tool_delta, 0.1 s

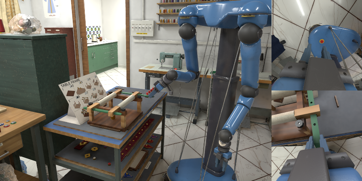R 113 501 1454, -62 74 26, 39 0 92, 23. L 541 869 1119, 0 100 0, -60 0 80, 38. Base. Camera 1436, 0 30 95, 100 0 0

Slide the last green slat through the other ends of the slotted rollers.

R506500505500500500477 L500500500 B500500500
